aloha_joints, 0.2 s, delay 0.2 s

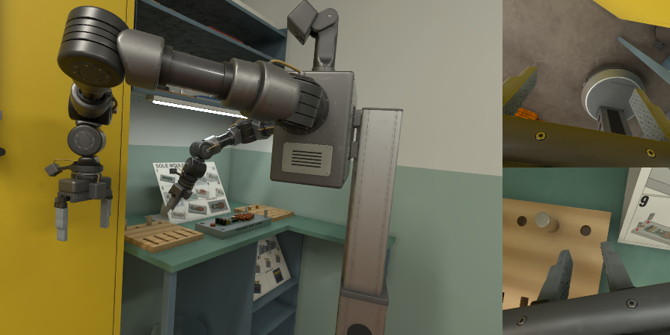R joints 84 28 -112 84 -45 -26 -43, 668 -220 94, 49 4 -87, 8 -100 0, 35. L joints 102 45 -119 100 -68 5 143, 519 362 170, 0 0 -100, 0 -100 0, 110. Torso joints 868. Base. Camera -79 934 409, 32 -94 -9, -94 -33 8
[1.778, 0.786, -2.076, 1.737, -1.193, 0.086, 2.502, 1.00, 1.470, 0.491, -1.952, 1.469, -0.789, -0.445, -0.752, 0.32, 0.868, 0.000, 0.000, 0.000]

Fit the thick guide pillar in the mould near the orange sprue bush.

[1.779, 0.786, -2.075, 1.740, -1.194, 0.085, 2.504, 1.00, 1.450, 0.322, -1.954, 1.162, -0.714, -0.253, -0.966, 0.32, 0.868, 0.000, 0.000, 0.000]
